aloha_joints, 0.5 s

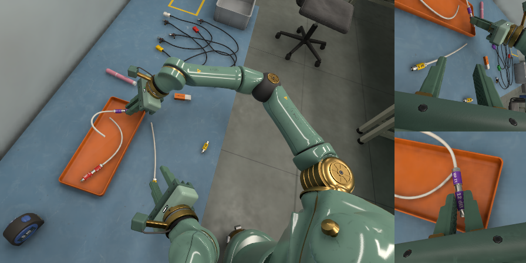R joints 118 53 -87 80 -108 67 -19, 762 -316 50, 57 28 -77, 45 -89 1, 12. L joints 131 21 -91 115 -141 57 98, 581 -102 141, 56 -67 -50, -26 -71 66, 40. Torso joints 87. Camera 528 77 706, 1 -52 -86, -95 -28 16
[2.282, 0.366, -1.596, 2.003, -2.453, 1.000, 1.715, 0.36, 2.054, 0.930, -1.511, 1.388, -1.878, 1.174, -0.330, 0.11, 0.087]

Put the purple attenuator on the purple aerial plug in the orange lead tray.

[2.300, 0.337, -1.650, 1.940, -2.229, 0.750, 1.347, 0.36, 1.995, 0.927, -1.512, 1.382, -1.887, 1.110, -0.305, 0.24, 0.087]
